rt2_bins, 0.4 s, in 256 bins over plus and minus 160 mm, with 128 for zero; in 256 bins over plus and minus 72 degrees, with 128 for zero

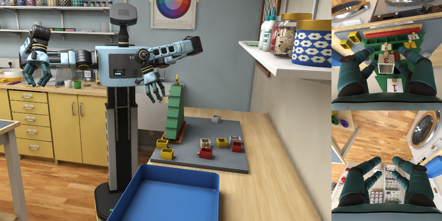R 424 -441 1180, 40 -12 -91, 30 95 0, 22, tips 18 -19 131, 19 20 131, -19 19 131, -19 -19 131. L 425 108 1083, 27 33 -91, -78 62 0, 48, tips 19 32 131, 19 -32 131, -19 -27 133, -19 25 133. Base. Camera 1660 -269 1417, -91 30 -30, 31 95 2

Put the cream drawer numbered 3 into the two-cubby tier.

0 128 128 128 128 128 128 204 128 128 128 128 128 128 128 128 128 128 128 128 140 136 135 117 136 139 144 128 128 128 128 128 128 128 128 128 128 128 128 128 128 128
